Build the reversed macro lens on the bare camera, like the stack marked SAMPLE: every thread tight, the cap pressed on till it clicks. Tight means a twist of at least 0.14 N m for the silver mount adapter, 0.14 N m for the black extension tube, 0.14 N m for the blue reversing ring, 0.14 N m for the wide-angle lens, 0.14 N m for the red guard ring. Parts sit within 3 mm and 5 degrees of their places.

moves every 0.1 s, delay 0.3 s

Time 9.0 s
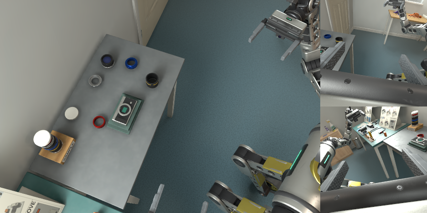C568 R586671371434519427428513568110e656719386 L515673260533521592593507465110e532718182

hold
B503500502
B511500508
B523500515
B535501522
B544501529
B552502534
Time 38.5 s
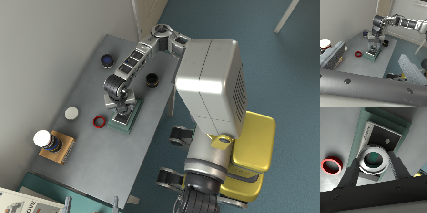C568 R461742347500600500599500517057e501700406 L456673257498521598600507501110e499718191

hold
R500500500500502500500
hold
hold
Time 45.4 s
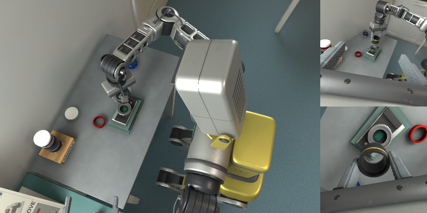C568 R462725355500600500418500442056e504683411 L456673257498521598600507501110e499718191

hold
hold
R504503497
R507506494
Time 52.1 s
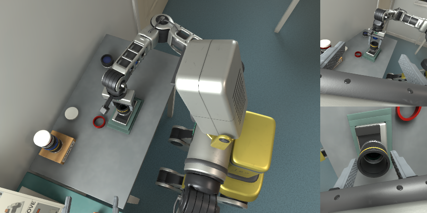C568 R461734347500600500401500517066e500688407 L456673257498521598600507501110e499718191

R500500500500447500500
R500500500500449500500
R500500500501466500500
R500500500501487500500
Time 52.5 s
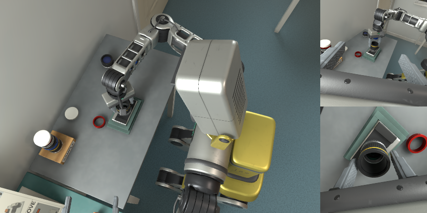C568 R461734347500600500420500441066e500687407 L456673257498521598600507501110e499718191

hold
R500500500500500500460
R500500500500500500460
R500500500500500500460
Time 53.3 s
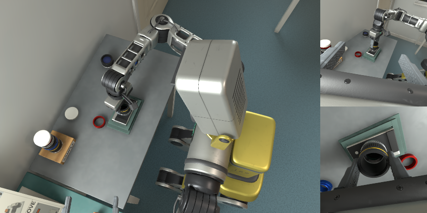C568 R461734347500600501450500413054e500688407 L456673257498521598600507501110e499718191

R500500500499550500500
R500500500500553500500
R500500500500553500500
R500500500500552501500
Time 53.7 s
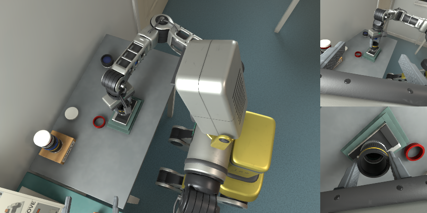C568 R461734347500600500420500439054e500688407 L456673257498521598600507501110e499718191

R500500500500552501500
R500500500500553500500e501495501
R500500500500553500500
R500500500500553501500
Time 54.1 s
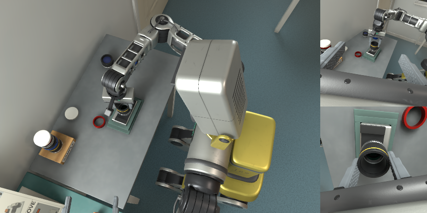C568 R461734347500600500401500515054e500688407 L456673257498521598600507501110e499718191

R500500500500553500500
R500500500500553500500
R500500500500553500500
R500500500500553500500
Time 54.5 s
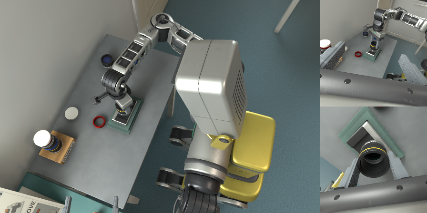C568 R461734347500600500435500576054e500686407 L456673257498521598600507501110e499718191

R500500500500552500500
R500500500500552500500
R500500500500553500500
R500500500500553500500
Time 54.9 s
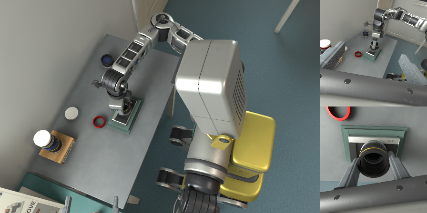C568 R461734347500600500520500598054e500686407 L456673257498521598600507501110e499718191

R500500500500553500500
R500500500500553500500
R500500500500553500500
R500500500500551500500
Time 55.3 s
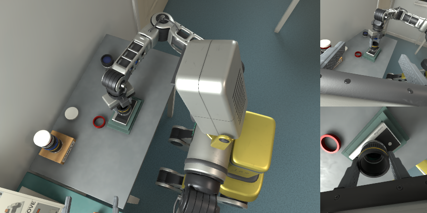C568 R461734347500600500584500554054e501686407 L456673257498521598600507501110e499718191

R500500500500534500500e500497500
R500500500500514500500
hold
hold
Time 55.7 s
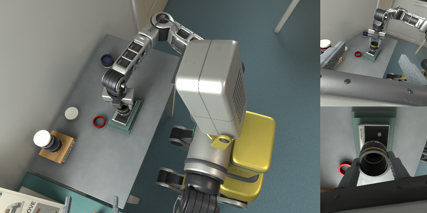C568 R461734347500600500598500481054e501686407 L456673257498521598600507501110e499718191

R500500500500499500514
R500500500500500500511
R500500500500499500500
R500500500500482500500
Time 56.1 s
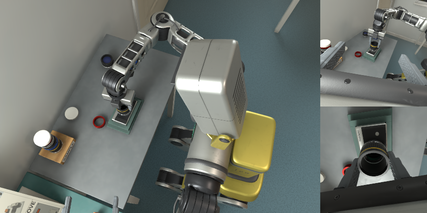C568 R461734347500600500597500475054e501685407 L456673257498521598600507501110e499718191

R500500500500461500500
R500500500500451500500
R500500500500449500500
R500501500500448500500
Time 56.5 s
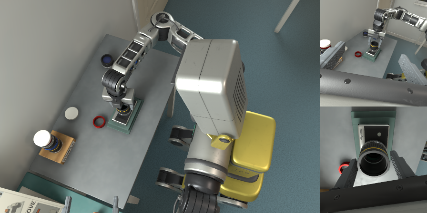C568 R461734347500600500600500494065e501685407 L456673257498521598600507501110e499718191

R500501500500448500500
R500500500500448500500
R500500500500449500500
R500500500500449500500
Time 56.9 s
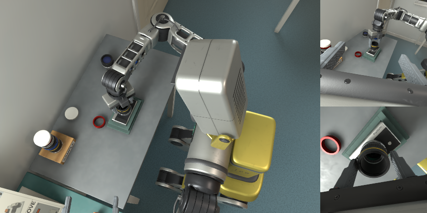C568 R461734347500600500581500559065e501686407 L456673257498521598600507501110e499718191

R500500500500448501500
R500500500500448501500
R500500500500448500500
R500500500500449500500
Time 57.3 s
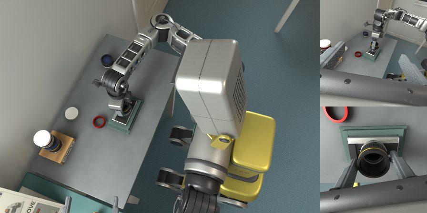C568 R461734347500600500506500600065e500687407 L456673257498521598600507501110e499718191

R500501500500449500500e501497501
R500501500500448500500
R500500500500448500500
R500500500500448500500
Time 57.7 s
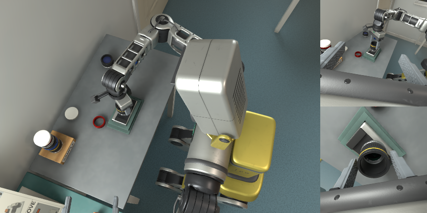C568 R461734347500600500433500574065e500688407 L456673257498521598600507501110e499718191

R500500500500449500500
R500500500500449500500
R500500500500448500500
R500500500500448500500
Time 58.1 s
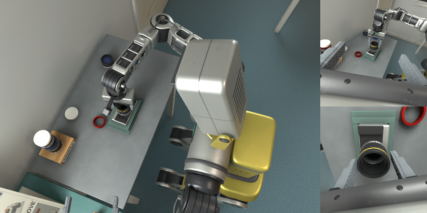C568 R461734347500600500400500504065e500687407 L456673257498521598600507501110e499718191

R500501500500450500500
R500501500500466500500
R500500500500487500500
hold
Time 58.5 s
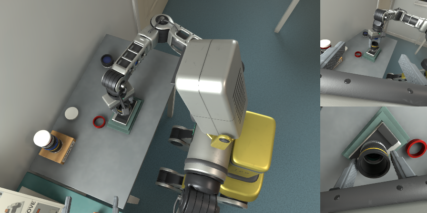C568 R461734347500600500426500432065e500688407 L456673257498521598600507501110e499718191

R500500500500500500493
hold
R500500500500500500493
hold
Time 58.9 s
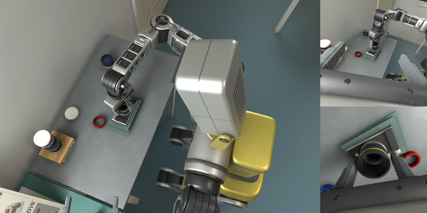C568 R461735347500600500442500418065e500688407 L456673257498521598600507501110e499718191

R500500500500502500500
R500500500500519500500
R500500500500541500493
R500500500500552500504
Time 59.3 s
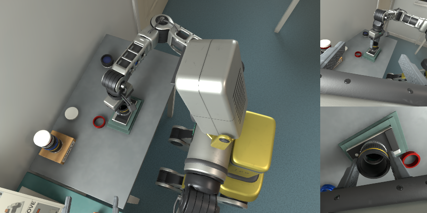C568 R461735347500600500442500419056e500688407 L456673257498521598600507501110e499718191

R500500500500554500500
R500500500500554500500
R500500500500555500500e500495499
R500500500500555500500
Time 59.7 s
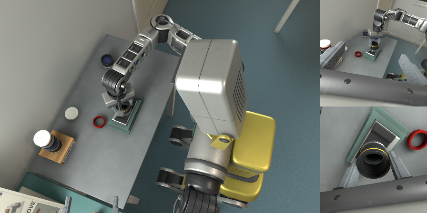C568 R461735347500600500406500467056e500688407 L456673257498521598600507501110e499718191

R500500500500554500500
R500500500500554500500
R500500500500555500500
R500500500500555500500
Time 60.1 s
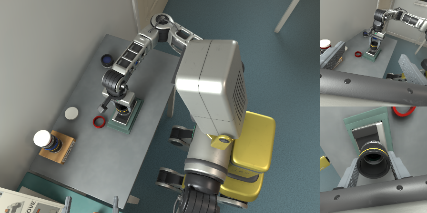C568 R461735347500600500412500548056e500687407 L456673257498521598600507501110e499718191

R500500500500554500500
R500500500500554500500
R500500500500555500500
R500500500500555500500
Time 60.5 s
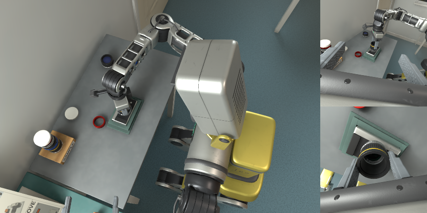C568 R461735347500600500466500594056e500687407 L456673257498521598600507501110e499718191

R500500500500554500500
R500500500499554500500
R500500500499554500500
R500500500500547500500e500497500
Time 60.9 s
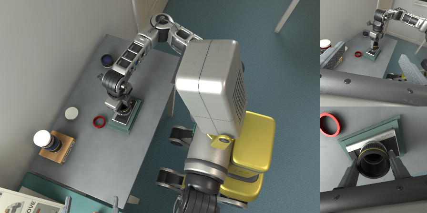C568 R461735347500600500547500588056e500687407 L456673257498521598600507501110e499718191

R500500500500539500500
R500500500500530500500
R500500500500523500500
R500500500500515500504
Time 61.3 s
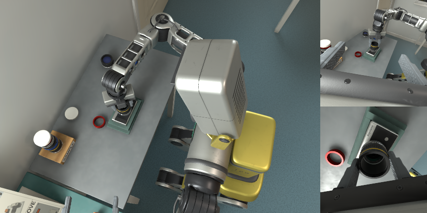C568 R461735347500600500595500530056e500686407 L456673257498521598600507501110e499718191

R500500500500508500504
hold
hold
hold
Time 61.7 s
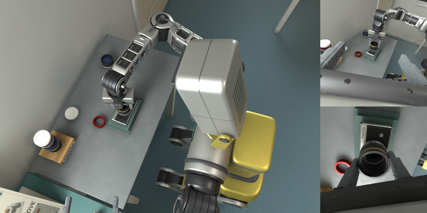C568 R461735347500600500600500497056e500686407 L456673257498521598600507501110e499718191

hold
R500500501500502500527
hold
hold
hold
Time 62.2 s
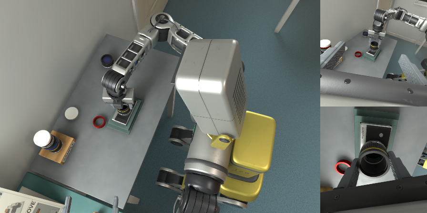C568 R461735347500600500600500496070e500686407 L456673257498521598600507501110e499718191

R500498503500498500500
R501493512500492500500
R502492525500485500500
R503498540500479500500
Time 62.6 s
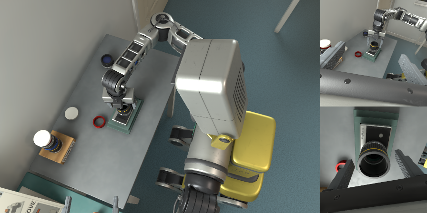C568 R461735347500600500600500495083e501686407 L456673257498521598600507501110e499718191

R503505549500475500500
R503508551500473500500
R503510551500473500500
R503511551500473500500
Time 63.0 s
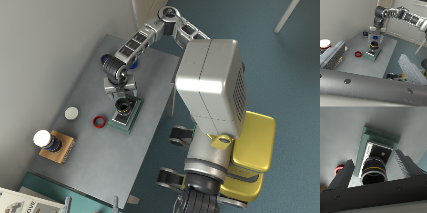C568 R462733361500600500598500520083e507686414 L456673257498521598600507501110e499718191

R503511552500473500500
R503510552501473500500
R503510549501474500500
R502508542500478500500
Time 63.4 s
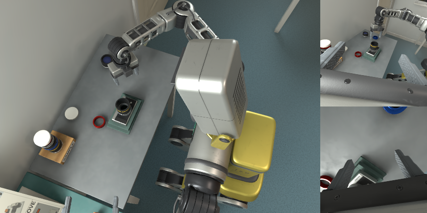C568 R463737384500600499582500558083e520689424 L456673257498521598600507501110e499718191

R502505534500482500500
R501502525501487501500
R500501516501492501500
R500500507500496500500
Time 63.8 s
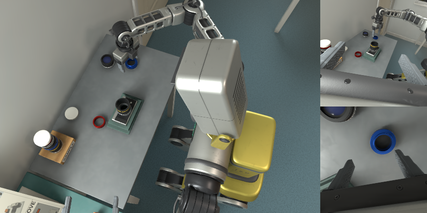C568 R464741402500600500559500581083e531690429 L456673257498521598600507501110e499718191

hold
hold
hold
R500509500
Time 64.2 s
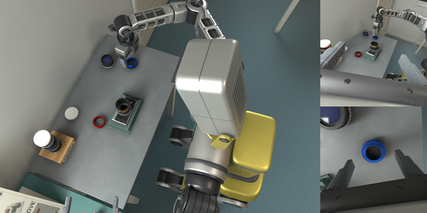C568 R465742410500600500546500589083e534690431 L456673257498521598600507501110e499718191

R501518500e500503500
R501522500e500503500
R500521500
R500516500
R500510500
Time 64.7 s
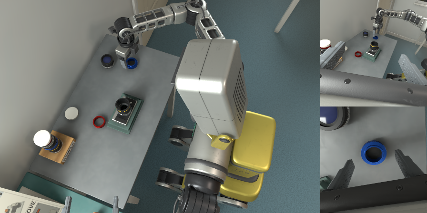C568 R465746410500600500547500589083e534691431 L456673257498521598600507501110e499718191

hold
hold
R500500500500500500460
R501500500500500500460
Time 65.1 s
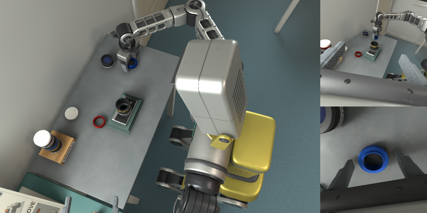C568 R465753410500600500547500588083e534693430 L456673257498521598600507501110e499718191

R501500500500500500460
R500500500500500500490
R500500500500500500490
R500500500500500500490
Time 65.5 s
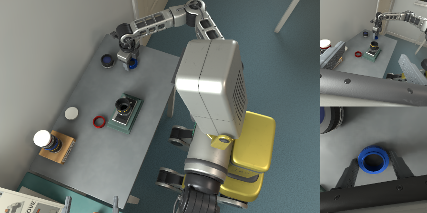C568 R465753410500600500547500589056e534693430 L456673257498521598600507501110e499718191

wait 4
R499493496500490500500
R499484491500478500500
R498477483500468500500
R497475476500460500500
R496476472500457500500
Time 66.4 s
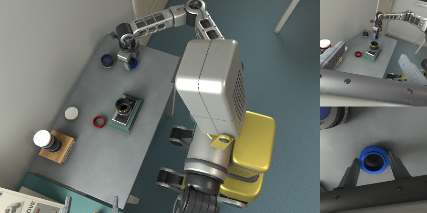C568 R465751409500600500537500593056e534693430 L456673257498521598600507501110e499718191

R496478470500457500500
R496479470500456500500
R496480469500456500500e482490491
R496481468500457500500e481490490
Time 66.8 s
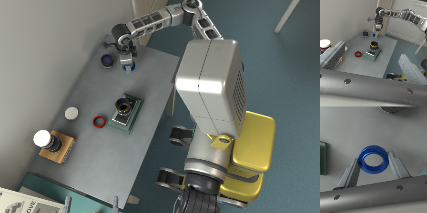C568 R464742399500600500485500599056e529690429 L456673257498521598600507501110e499718191

R496482468500457500500e481491489
R495482468500456500500
R496483468500456500500
R496484467500457500500
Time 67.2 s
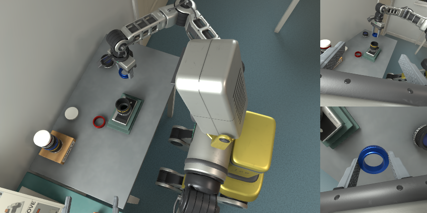C568 R462732384500600500422500562056e522686425 L456673257498521598600507501110e499718191

R496486466500457500500
R495487466500456500500
R495488467500457500500
R496490469500462500500
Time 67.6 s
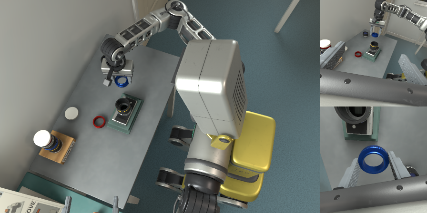C568 R460724369500600500400500500056e513683419 L456673257498521598600507501110e499718191

R497493474500469500500
R498497481500477500500e490495488
R498499487499484500500e495493493
R499500494499492500500e498493496
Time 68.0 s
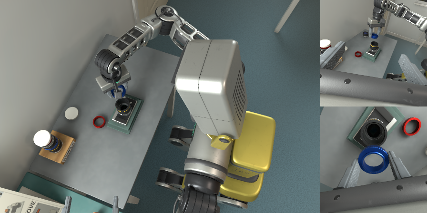C568 R458719355500600500419500442056e504681410 L456673257498521598600507501110e499718191

R500500498500498500500e500496499
R500500500e500500500
hold
R501500500
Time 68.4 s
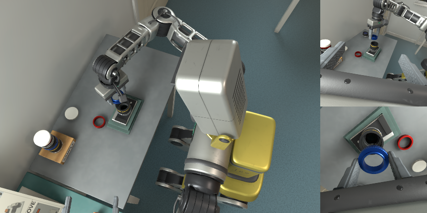C568 R458719350500600500432500427056e501678407 L456673257498521598600507501110e499718191

R504502497
R506505495
R507510493
R507512493
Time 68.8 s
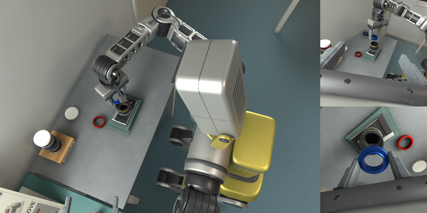C568 R458719350500600500432500427056e501678407 L456673257498521598600507501110e499718191

R505512495
R503511498
R501510499
R500507500
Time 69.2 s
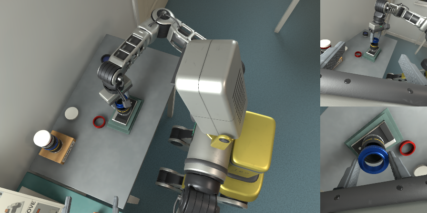C568 R461723348500600500432500427056e500680407 L456673257498521598600507501110e499718191

R500505500
R500504500500501500500
R500503500500507500500
R500503500500515500500
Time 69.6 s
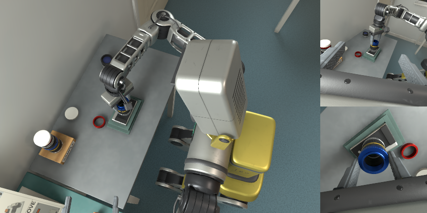C568 R461727347500600500432500427056e500682407 L456673257498521598600507501110e499718191

R500503500500531500500
R500503500500547500500
R500503500500554500500
R500503500500555500500
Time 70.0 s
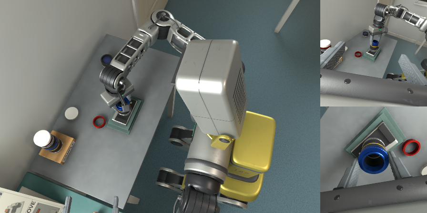C568 R461728347500600500420500440056e500682407 L456673257498521598600507501110e499718191

R500503500500555500500
R500503500500555500500
R500503500500555500500e501494500
R500503500500555500500
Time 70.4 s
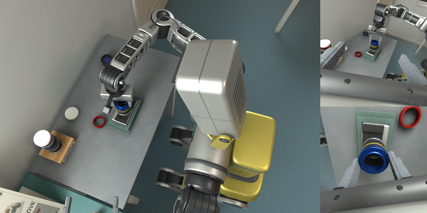C568 R461728347500600500401500516056e500681407 L456673257498521598600507501110e499718191

R500503500500555500500
R500503500500555500500
R500503500500555500500
R500503500500555500500
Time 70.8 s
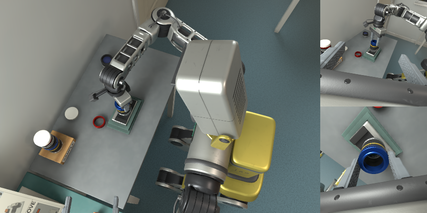C568 R461728347500600500445500584056e501679407 L456673257498521598600507501110e499718191

R500503500500555500500
R500503500500556500500
R500503500500556500500
R500503500500555500500
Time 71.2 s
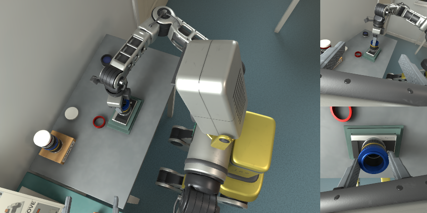C568 R461728347500600500525500597056e501678407 L456673257498521598600507501110e499718191

R500503500500555500500
R500503500500555500500e502493501
R500503500500555500500
R500503500500551500500
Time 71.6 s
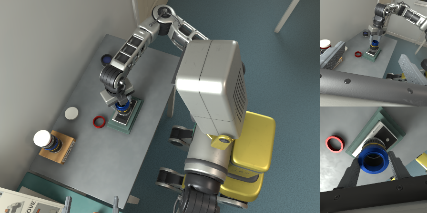C568 R461728347500600500588500547056e501676407 L456673257498521598600507501110e499718191

R500503500500532500500
R500503500500512500500
hold
hold
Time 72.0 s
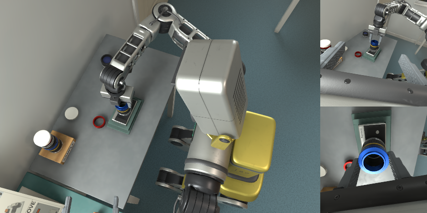C568 R461728347500600500598500478056e502674407 L456673257498521598600507501110e499718191

R500500500
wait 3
R500500500500500500515
R500500500500500500511
hold
hold
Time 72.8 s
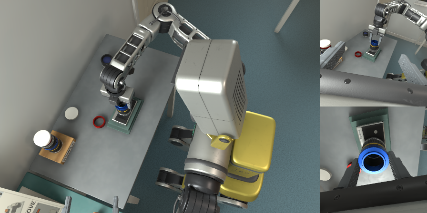C568 R461728347500600500595500468056e502673407 L456673257498521598600507501110e499718191

R500500500500499500500
R500501500500482500500
R500503500500460500500
R500503500500449500500
